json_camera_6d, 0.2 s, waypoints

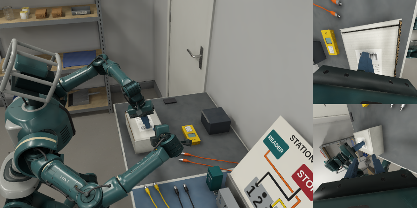R 2 126 1141, -24 -6 97, 14 99 9, 40. L -40 100 1336, 31 79 53, -95 21 24, 0. Base. Camera 1796, 0 -82 -57
{"right": {"position": [0.002, 0.126, 1.141], "rotation": [0.962, -0.155, 0.226, 0.137, 0.986, 0.094], "gripper": 0.040}, "left": {"position": [-0.040, 0.100, 1.336], "rotation": [-0.079, 0.579, -0.811, -0.947, 0.210, 0.242], "gripper": 0.000}, "base": [0.000, 0.000, 0.000]}

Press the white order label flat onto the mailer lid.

{"right": {"position": [0.003, 0.127, 1.142], "rotation": [0.962, -0.154, 0.227, 0.136, 0.986, 0.094], "gripper": 0.040}, "left": {"position": [-0.043, 0.079, 1.327], "rotation": [-0.079, 0.586, -0.807, -0.946, 0.210, 0.245], "gripper": 0.040}, "base": [0.000, 0.000, 0.000]}
